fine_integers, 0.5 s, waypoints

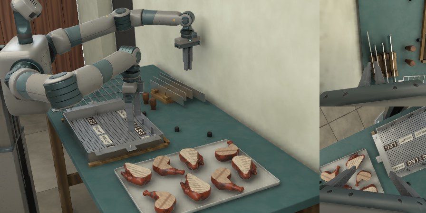R 498 -328 199, 0 0 -100, 19 98 0, 128. L 787 326 172, -1 0 -100, -90 -45 1, 12. Base. Camera 529 -1867 929, 4 91 -40, 100 -7 -5
49805,-32810,19934,3023,31263,40,12800,78729,32571,17189,26654,-16512,-67,1194,0,0,0

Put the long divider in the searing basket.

49786,-32806,19943,3020,31263,43,12800,78757,32818,9820,26861,-16248,-32,1194,3,-1,1
